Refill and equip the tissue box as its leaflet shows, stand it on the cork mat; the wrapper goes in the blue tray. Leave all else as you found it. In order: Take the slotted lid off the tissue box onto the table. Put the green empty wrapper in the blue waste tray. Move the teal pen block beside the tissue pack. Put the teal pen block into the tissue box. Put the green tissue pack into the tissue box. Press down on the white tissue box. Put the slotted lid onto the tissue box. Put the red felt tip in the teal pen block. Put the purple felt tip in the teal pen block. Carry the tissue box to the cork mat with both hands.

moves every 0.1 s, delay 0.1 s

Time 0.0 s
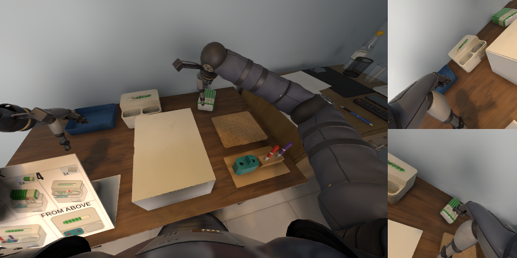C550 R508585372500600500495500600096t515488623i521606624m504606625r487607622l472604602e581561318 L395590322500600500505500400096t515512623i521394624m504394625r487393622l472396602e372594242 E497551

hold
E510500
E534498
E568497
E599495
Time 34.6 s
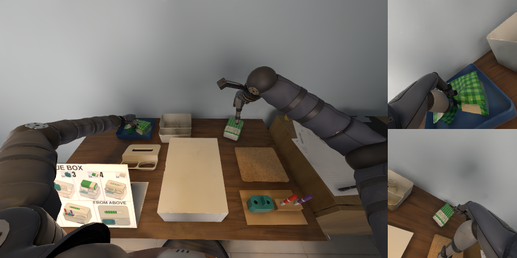C545 R550587359500600502516498599096t515488623i521606624m504606625r487607622l472604602e608564286 L401653408501598521498521402000t513458623i524452625m505448626r490458557l478459552e391568308 E512546

R541505469503492500500 Lt502526501i500473501m501477500r500501506l501501505
R539505469503492500500 L500498500i500480500m500483499l500501503
R538505470503491500500 L499495500t500508500i499491499m500495498r500500502l500500502e499493501
R538504470503491500500 L499478500i499498500m500499500r500500502
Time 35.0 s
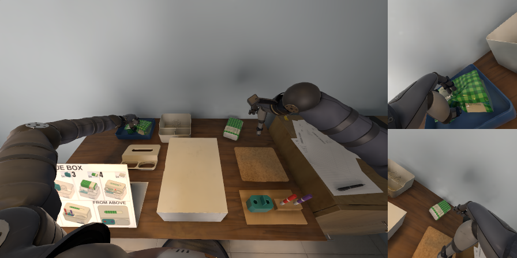C545 R567590346500600507503493600096t515488623i521606624m504606625r487607622l472604602e624566266 L401652408500598521498521402043t515482624i524425625m506424625r490459563l479461557e391566308 E512546

R539504470503492500500 L500460499m500501500l500500502
R539505469503492500500 L502449498r500500502
R539505469503492500500 L504449498
R539504470503492501500 L511455496499502500500
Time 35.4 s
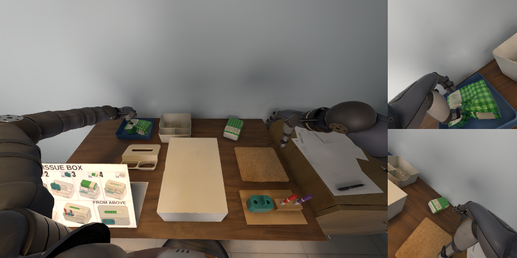C545 R583592333499599512491488599096t515488623i521606624m504606625r487607622l472604602e635563241 L401632408500598521498521402043t515482624i524425626m506425625r490460566l478461559e384556304 E512546

R539505471503492501500 L519464492499504500500
R539505471503492501500 L531475488499507500500
R536504473503492501500 L541484485499510500500e498489496
R523502483 L547489483498511501500
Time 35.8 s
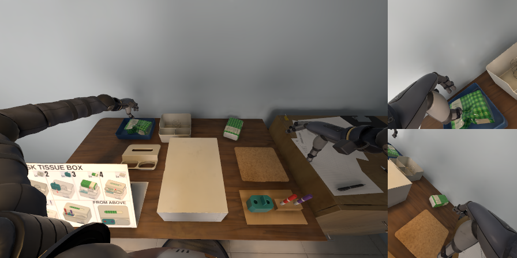C545 R599594321496598517479483596096t515488623i521606624m504606625r487607622l472604602e637553215 L414621403502598520488520403043t515482624i524425626m506425625r490460566l478461559e381551301 E512546

R509501495 L550491482498512501500
L551494482498512500500
L550494482498511500500
L550493481498511500500e507493507
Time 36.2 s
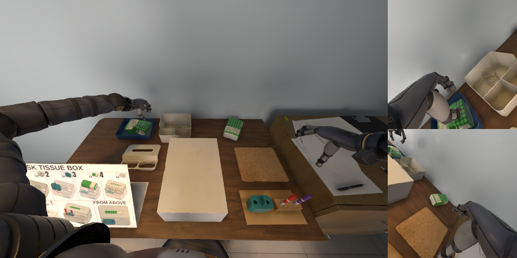C545 R602594319496598517478482596096t515488623i521606624m504606625r487607622l472604602e636552212 L436618395504598517472517406043t515482624i524425626m506425625r490460566l478461559e382549301 E512546

L550492481498512500500e510493511
L551492481498512501500e511493511
L550493480498511501500e512495512
L549495479498511500500e513495512
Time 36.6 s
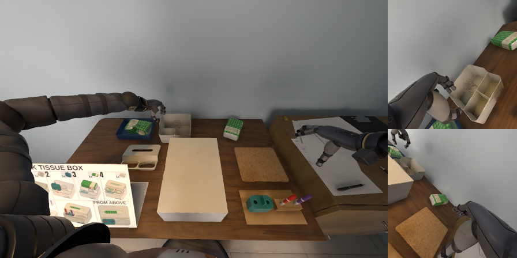C545 R602594319496598517478482596096t515488623i521606624m504606625r487607622l472604602e636552213 L457614387505599514456515411043t515482624i524425626m506425625r490460566l478461559e387546307 E512546

L549495479499512500500e516494514
R500500499 L547496477499512500500e517495514
L547496476498511500500
L546498475498511500500
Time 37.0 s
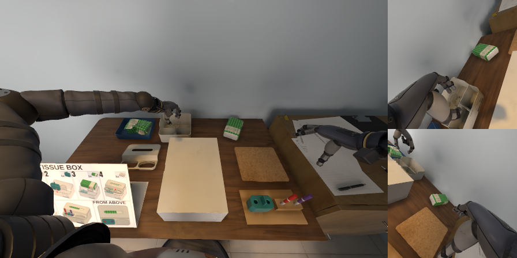C545 R602593319496598517478482596096t515488623i521606624m504606625r487607622l472604602e636552213 L478612377507599511441513420043t515482624i524425626m506425625r490460566l478461559e394544312 E512546

L545500474498511501500
L544500473499511501500
L543502472499512500500e523496514
L542503471499512501500
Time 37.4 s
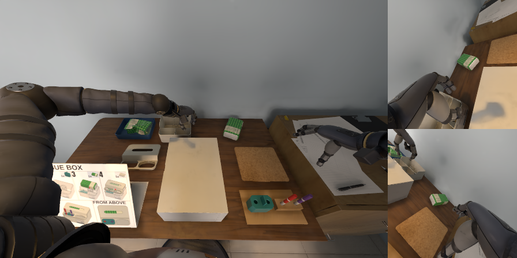C545 R602593319496598517478482596096t515488623i521606624m504606625r487607622l472604602e636552213 L497612365507599507428510431043t515482624i524425626m506425625r490460566l478461559e403543319 E512546

L542503469499511501500
L542505468499511501500
L541506467499511501500
L539507466499511501500e532503512
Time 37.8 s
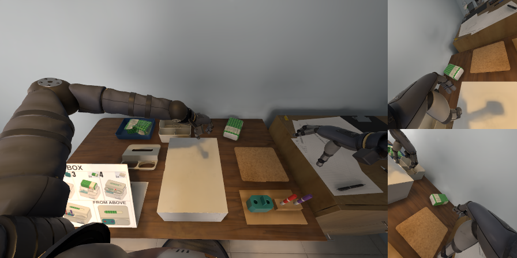C545 R602594319496598517478482596096t515488623i521606624m504606625r487607622l472604602e636552213 L515614351506600505418508444043t515482624i524425626m506425625r490460566l478461559e416544324 E512546

L538508465500511501500e534503511
L538509464500511501500e534505510
L537510463499511501500e536506508
L536511462499511501500e538507506
